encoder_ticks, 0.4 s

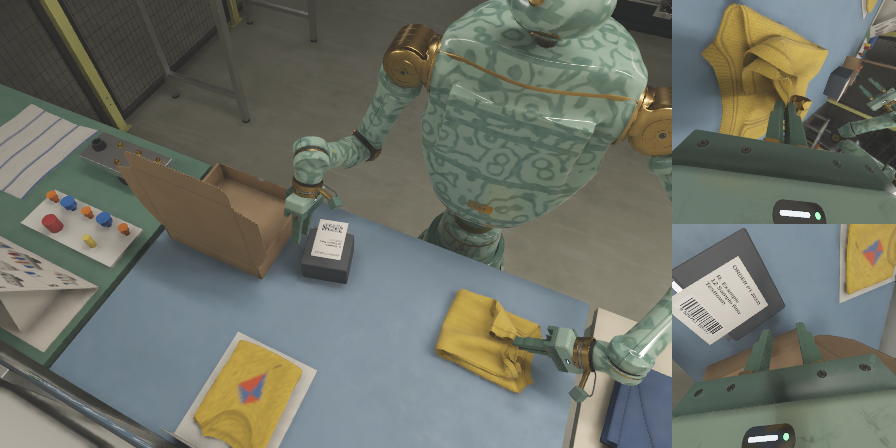R joints 0 16 20 131 152 137 35, 371 -369 147, 40 0 -92, 92 -1 40, 34. L joints 17 48 -36 94 123 -74 26, 376 186 58, -1 -81 -58, -1 -58 81, 4. Torso joints 406. Base. Camera 854 -15 1060, -49 -26 -83, -43 90 -3
2052,2231,2276,3541,3779,3607,2446,34,2245,2589,1643,3112,3447,1204,2349,4,406,0,0,2048

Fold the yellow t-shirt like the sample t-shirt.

2052,2231,2276,3541,3779,3607,2446,34,2237,2574,1653,3068,3487,1187,2302,6,406,0,0,2048
